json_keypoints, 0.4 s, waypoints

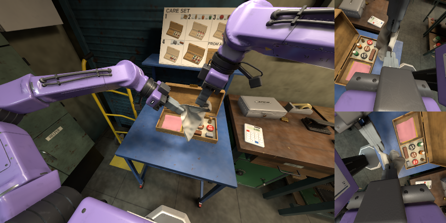R 455 -6 1170, 3 24 -97, 99 -14 0, 3. L 441 63 1125, 10 -80 -59, -99 -13 0, 2. Base. Camera 129 23 1411, 70 20 -69, 27 -96 0
{"right": {"points": [451.5, -34.9, 1286.2, 444.1, -4.2, 1169.9, 466.5, -7.3, 1169.8]}, "left": {"points": [428.1, 159.2, 1195.5, 429.8, 61.5, 1125.0, 451.5, 64.2, 1125.0]}, "base": [0.0, 0.0, 0.000]}

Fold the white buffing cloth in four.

{"right": {"points": [448.1, -62.5, 1265.1, 442.3, -14.1, 1154.9, 463.1, -16.4, 1154.8]}, "left": {"points": [445.4, 148.8, 1246.8, 440.1, 76.5, 1150.5, 461.8, 77.9, 1150.7]}, "base": [-0.5, 0.0, 0.000]}
